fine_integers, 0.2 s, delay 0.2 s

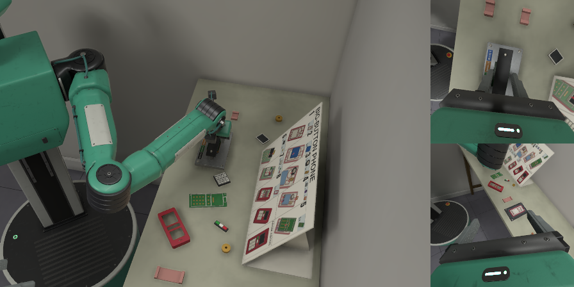R 593 -58 297, -12 79 -61, 83 42 37, 110. L 259 567 60, -30 23 -92, 62 78 -1, 42. Base. Camera 1100 133 1126, -58 30 -76, 46 89 0
59302,-5766,29698,-10874,-21724,-9800,11000,25935,56732,5983,-9117,-26083,-1735,4169,0,0,0

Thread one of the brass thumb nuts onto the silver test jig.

59292,-5784,29711,-10870,-21733,-9811,11000,25653,61645,9364,-6529,-27749,-1845,4017,7,1,-5
